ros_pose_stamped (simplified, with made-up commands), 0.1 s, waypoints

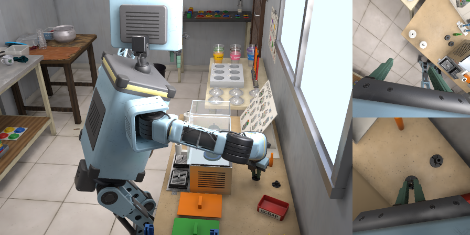R 530 -276 56, 22 14 -97, 53 -85 0, 14. L 387 393 402, 0 0 -100, 0 -100 0, 92. Base. Camera -242 -1356 1109, 29 82 -50, 94 -35 -3
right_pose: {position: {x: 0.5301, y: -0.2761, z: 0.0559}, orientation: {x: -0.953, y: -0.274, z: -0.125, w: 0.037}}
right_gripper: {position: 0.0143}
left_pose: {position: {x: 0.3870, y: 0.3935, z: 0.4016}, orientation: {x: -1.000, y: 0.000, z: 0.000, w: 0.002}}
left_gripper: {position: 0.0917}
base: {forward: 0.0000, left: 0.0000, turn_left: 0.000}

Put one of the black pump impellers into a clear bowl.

right_pose: {position: {x: 0.5302, y: -0.2760, z: 0.0279}, orientation: {x: -0.954, y: -0.270, z: -0.125, w: 0.038}}
right_gripper: {position: 0.0000}
left_pose: {position: {x: 0.3866, y: 0.3936, z: 0.4015}, orientation: {x: -1.000, y: 0.000, z: 0.000, w: 0.002}}
base: {forward: 0.0001, left: -0.0002, turn_left: 0.000}
